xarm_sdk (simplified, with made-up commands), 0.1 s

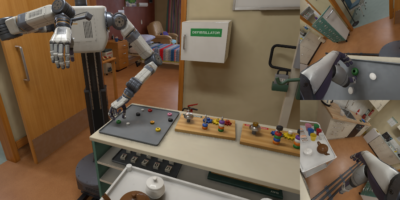R 624 21 447, 0 0 -100, 100 0 0, 96, tips 15 -12 123, 21 106 124, 4 106 125, -13 107 122, -28 104 102. L 352 184 45, 0 0 -100, -17 99 0, 41, tips 15 -19 124, 23 -75 126, 6 -74 125, -10 -40 66, -22 -39 59. Base. Camera 1532 250 640, -92 10 -39, 12 99 -2
right.set_servo_cartesian([624.4, 20.8, 446.9, 180.0, 0.0, 90.0])
right.set_gripper_position(850)
right.move_thumb(14.9, -12.0, 123.1)
right.move_index(21.1, 105.6, 124.2)
right.move_middle(3.9, 106.3, 125.3)
right.move_ring(-12.5, 106.7, 121.6)
right.move_little(-28.1, 104.4, 102.2)
left.set_servo_cartesian([352.0, 184.1, 45.4, 179.8, 0.0, -170.1])
left.set_gripper_position(359)
left.move_thumb(15.1, -18.9, 124.3)
left.move_index(23.4, -74.6, 125.7)
left.move_middle(6.5, -74.3, 125.3)
left.move_ring(-9.8, -39.7, 66.5)
left.move_little(-21.6, -38.8, 59.3)
base.move(0.0, 0.0, 0.0)

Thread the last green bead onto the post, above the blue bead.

right.set_servo_cartesian([624.5, 20.6, 446.8, 180.0, 0.0, 90.0])
left.set_servo_cartesian([352.8, 184.7, 35.9, 179.8, 0.0, -170.1])
left.set_gripper_position(357)
left.move_thumb(15.2, -18.5, 124.5)
left.move_index(23.4, -74.5, 125.8)
left.move_middle(6.5, -74.1, 125.3)
left.move_ring(-9.9, -39.7, 66.6)
left.move_little(-21.3, -38.9, 58.9)
